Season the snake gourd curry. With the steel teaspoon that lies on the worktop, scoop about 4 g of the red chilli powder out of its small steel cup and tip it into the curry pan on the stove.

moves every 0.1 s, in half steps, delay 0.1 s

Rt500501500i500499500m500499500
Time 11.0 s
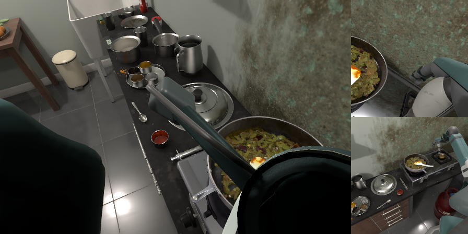C548 R524556261500600501598500520096t515488623i521606624m504606625e421549236

R500500502500500498500t500511501i500489501m500488500
R498502504500498496500t500510503i500494502m500496501
R497504508499496492500t500507501i500494501m500496500
R495508513499494488500t500503500
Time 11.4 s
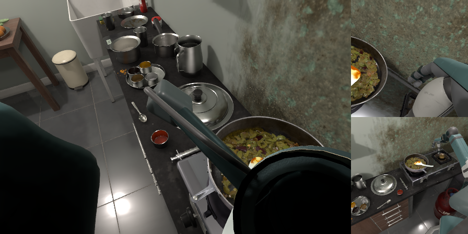C548 R524557262502600501598498521088t515496625i521599626m504600626e420548236

R494512519500490482500t500514501i500491501m500494500
R493516525499488478500t500499499i500499499m500496500
R493518529499486472500t500497498i500500499m500496500
R494522531499486470500t500499500i500500499
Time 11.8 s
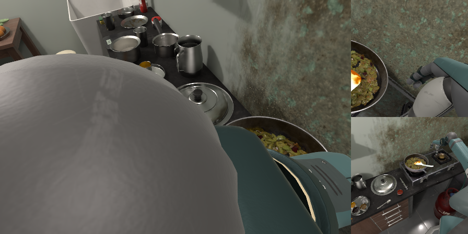C548 R523559266516599500595485528077t515502626i521593626m504596626e409542234

R490522533498486468500t501519500i500489501m500493499
R490522535498486468500t500504500i500497500m500498499
R492524535498486468500t500511500i500492501m500495500
R492526535498486466500t499488498i500507499m500504500
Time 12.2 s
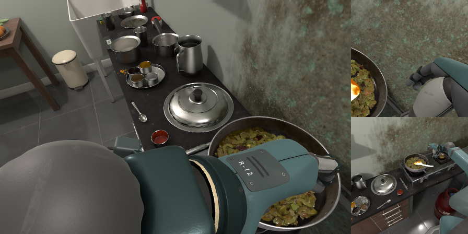C548 R522564273538592502585464538064t515510626i521588626m504591625e396536233

R492526535498488466500t500490499i500507499
R490526537498488468500t500489499m500504500
R486528540497488472500
R479528545493486475500
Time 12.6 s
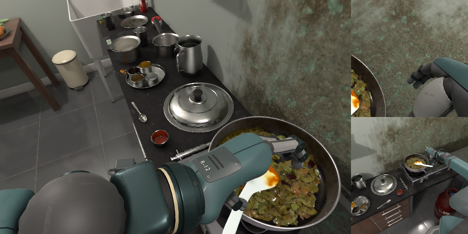C548 R521569281559581505570446546079t515500625i521594625m504594625e390535232

R472530554490484479500
R465532560486482485500
R457536565483480490500
R450536570479478494500
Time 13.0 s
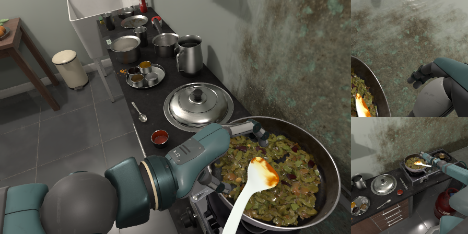C548 R514577294569572507554442561080t515499625i521594625m504594625e387534232

R446538575475476497500
R444538577475476497500
R442538577475474497500
R441538577475474497500
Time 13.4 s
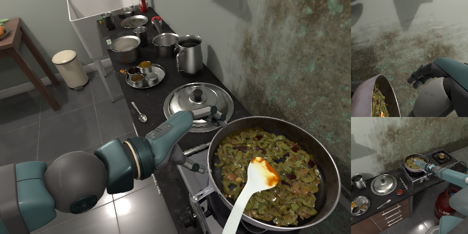C548 R503585309570571506540454579080t515499625i521594625m504594625e386534235

R442538575477474497500
R444538573477474497500
R444542571477474497500
R442548569477474497500
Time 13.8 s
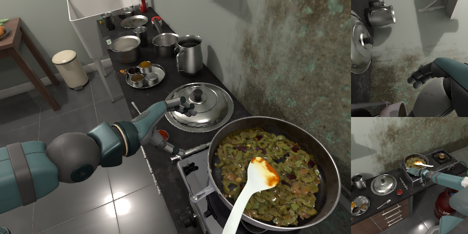C548 R491593324571570507522468592080t515499625i521594625m504594625e387535238

R441554565479476496500
R443560561480476498500
R442566559480478498500
R442572557482478500500
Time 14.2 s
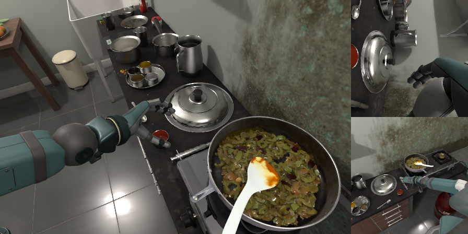C548 R480606337572569508505483598080t515499625i521594625m504594625e389536244

R446572553482478500500
R449566548484480500500
R456556541486484500500
R464546534488486501500
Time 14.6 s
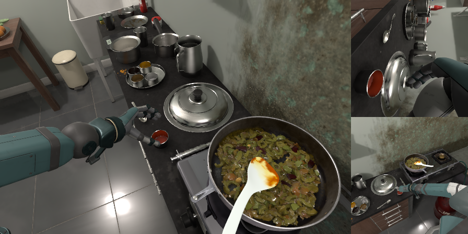C548 R470620347571570510491495599080t515499625i521594625m504594625e392539252

R473534525492490501500
R480522516496494500500
R489510507498496500500
R494504503
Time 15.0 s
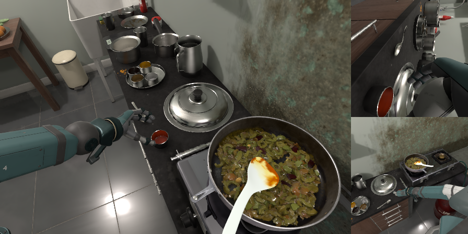C548 R466626351570571511485500599080t515499625i521594625m504594625e393541255

hold
hold
R500502500
R504510500
R506520501
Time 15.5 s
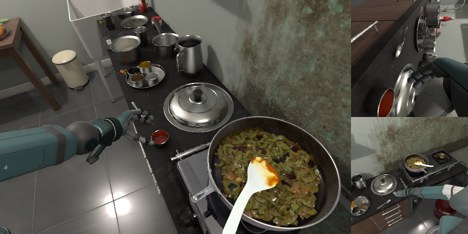C548 R465626351570571511485500599080t515499625i521594625m504594625e393541255

R510534501500502500500
R514542500
R516544500500502500500
R514538500500502500500
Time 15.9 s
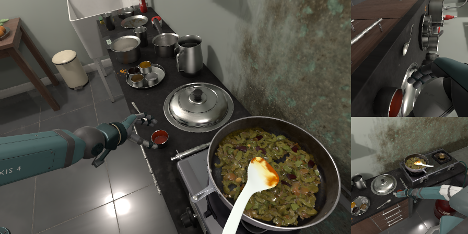C548 R468634351570571510486500599080t515499625i521594625m504594625e396544260

R510528501
R508516501
hold
R502500500500500500500
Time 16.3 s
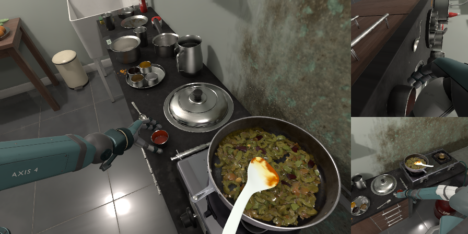C548 R470639352570571509487500599080t515499625i521594625m504594625e399546262

R500500500
hold
Rt500504500i500494500m500495500
hold
Rt500504500i500495500m500495500
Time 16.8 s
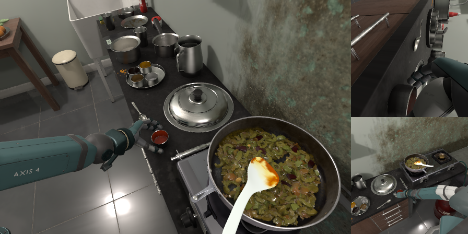C548 R470639352570571509487500599075t515501625i521591625m504592625e399546262

Rt500504500i500494500m500495500
Rt500504500m500495500
Rt500504500i500495500m500495500
Rt500504500i500495500m500495500
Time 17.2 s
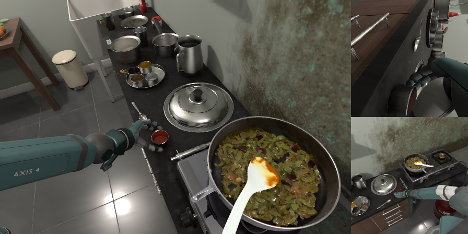C548 R470639352570571509487500599064t515506625i521584625m504586625e399546262

Rt500504500i500495500m500495500
Rt500504500i500495500m500495500
Rt500504500i500495500m500495500
Rt500504500i500495500m500495500
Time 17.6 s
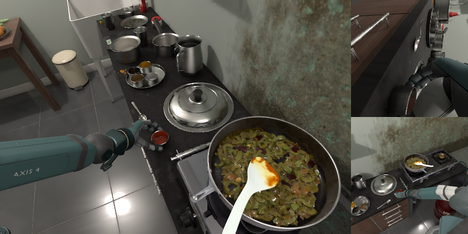C548 R470639352570571509487500599054t515510625i521578625m504579625e399546262

Rt499500500i500499500m499500500
Rt500508500i500496500m500499500
Rt501516499i500492499m500497499
Rt502522497i500488498m500494498
Rt501520497m500493498
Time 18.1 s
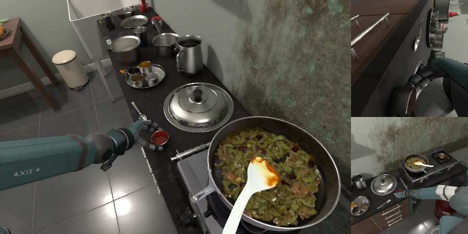C548 R470639352570571509487500599051t515512625i521577626m504579625e399546262

Rt501521497i499485498m500491499
hold
hold
R500494500
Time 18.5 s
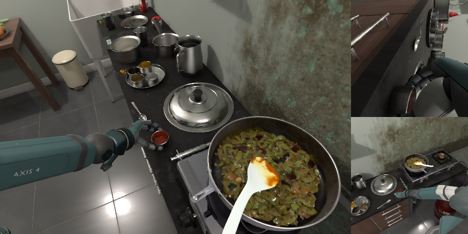C548 R470639352570571509487500599050t515512625i521577626m504578626e399546262

R500490498502502500500
R502486498506504501500
R504484498513508505500
R504484498519512506500
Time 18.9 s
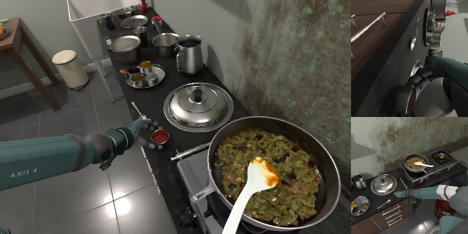C548 R470637352570571510489497599050t515512625i521577626m504578626e398545261

R506486497525514507500
R508490497529516509500
R507492495531516508500
R507492495531516508500
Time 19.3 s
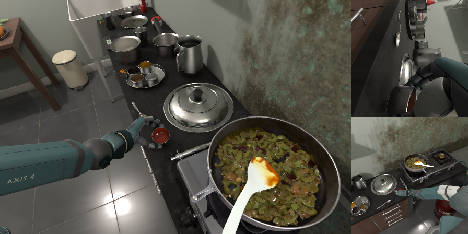C548 R472634351567573517502475597050t515512625i521577626m504578626e398544260

R507492495531514510500
R507492495531514510500
R507492493533512510500
R507492495533512510500
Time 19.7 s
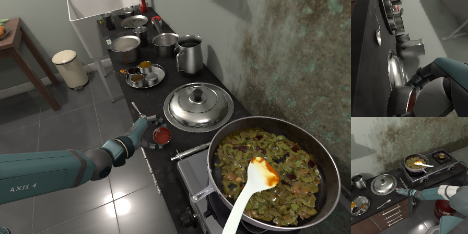C548 R473633351563573526513456589050t515512625i521577626m504578626e399544259

R509494495533510510500
R509494493533510508500
R507492493533508510500
R507494493533508510500
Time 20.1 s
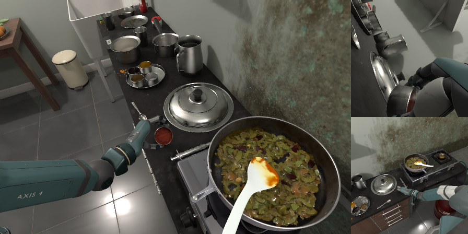C548 R474631350560569541525435572050t515512625i521577626m504578626e401546261

R507494495533506510500
R509494495535506510500
R509494493535504510500
R509496493535504508500
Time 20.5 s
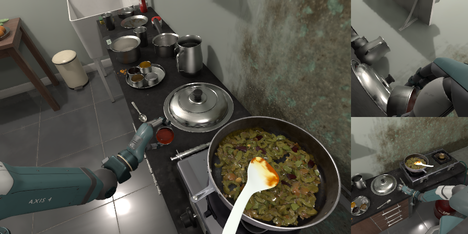C548 R476629350557562554532423555050t515512625i521577626m504578626e404548262

R507494493535502508500
R507496493535500510500
R507496493533500510500
R509496495533498510500
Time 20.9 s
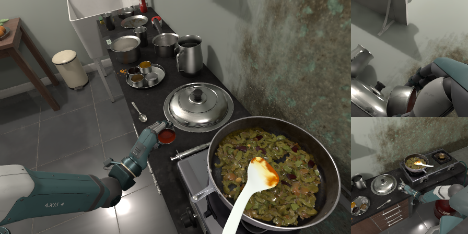C548 R477628349554550568539414533050t515512625i521577626m504578626e408552265

R509496495529498511500
R507496495522498516500
R506494495515498522500
R506494497505498528500t500521497i500486497m501492498
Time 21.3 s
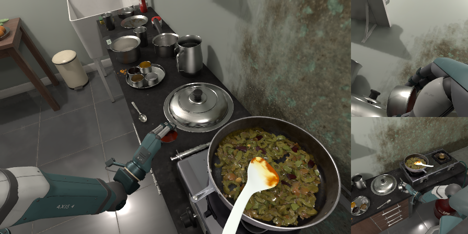C548 R479627348547542578550415516050t515512625i521577626m504578626e411554267

R504494500498498532500
R504496500494500535500
R504496500492500535500t502523496i500485497m500491498
R504496500492502537500
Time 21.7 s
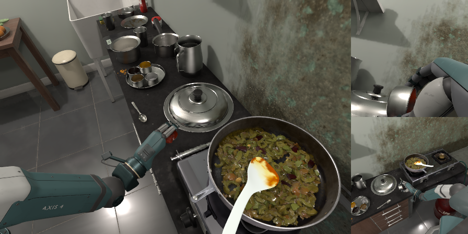C548 R479626348536553577567428518050t515512625i521576626m504578626e408550263

R504494500492502537500
R504494500492504535500
R504496500492506535500
R506498499494506535500
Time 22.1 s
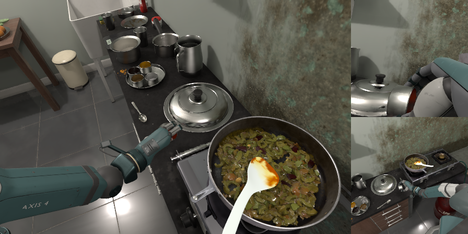C548 R479626348520566573586453520050t515512624i522576626m504577626e403545257

R506496499494506531500
R504498500495506523500
R502496498497504512500
R500498498500500498500
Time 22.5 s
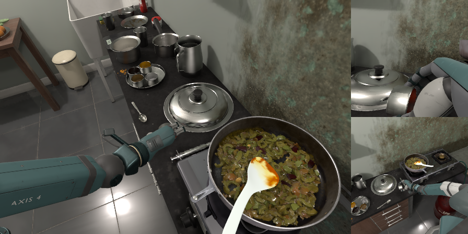C548 R480626348511571570593468518050t515512624i522576626m504577626e401544256

R498500498502496484500
R496502500505494473500
R496502498506494467500
R496504498506494465500
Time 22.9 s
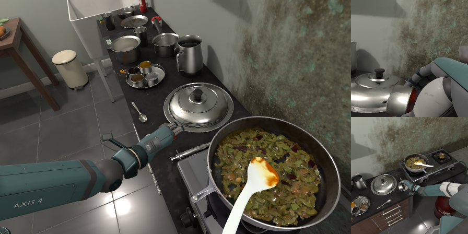C548 R480626348518567572588456520050t515512624i522576626m504577626e402544256

R496504498504494465500
R494502503497494470500
R492504503489494473500
R493504505481494478500
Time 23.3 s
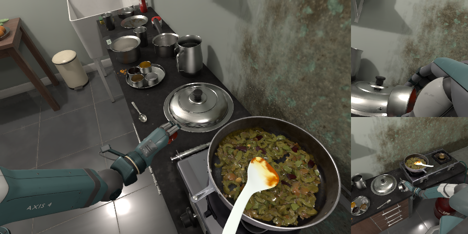C548 R479626348532562572572435525050t515512624i522576626m504577626e405547260

R493504505476494481500
R491502505472492483500
R491502505470492483500
R491504507468492484500
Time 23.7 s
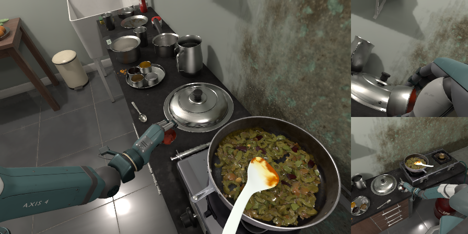C548 R478627349537570562563432539050t515512624i522576626m504577626e403546259

R491506507468490484500
R491506505468490484500
R491504505470490483500
R491504505470488483500
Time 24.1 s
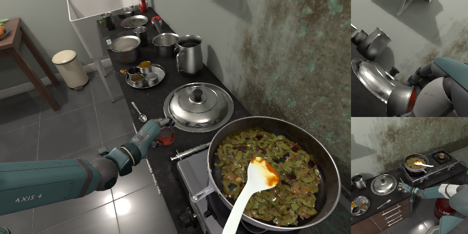C548 R476629350543578546549438561050t515512624i522576626m504577626e401544258

R491506505470488483500
R491506505470488483500
R493506505472486483500
R491506505472486483500
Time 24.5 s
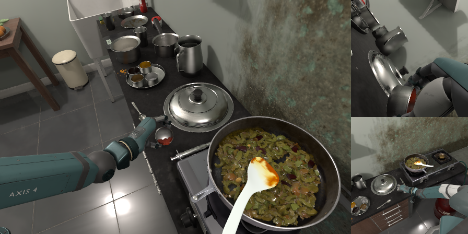C548 R475631350548581534537446576050t515512624i522576626m504577626e400544258

R491506505472484485500
R491506505472484485500
R493506505472484483500
R493506505472482483500
